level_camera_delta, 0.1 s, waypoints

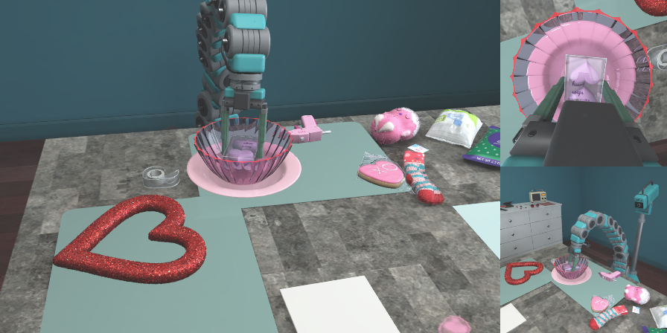R -13 575 1060, -4 97 -24, -98 1 18, 67. Camera 1393, 0 50 87, 100 -1 0

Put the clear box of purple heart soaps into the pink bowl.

R500506501500500500495
